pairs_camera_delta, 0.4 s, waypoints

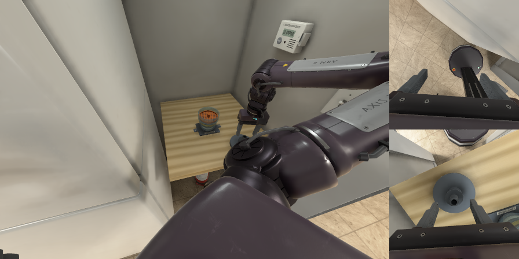R 243 17 611, 0 72 70, -100 -4 4, 66. L -305 217 150, 0 71 70, 72 -49 50, 110. Base. Head -54 45. Camera 529, 0 -71 -70

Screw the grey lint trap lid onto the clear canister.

R: position x=+0 y=+37 z=+38 rotation rx=+0.4 ry=+0.4 rz=-0.4 grip=+1 | L: position x=+0 y=+0 z=+0 | base forward=+0 left=+0 turn_left=+0.0 | head pan=+0.1 tilt=+0.0
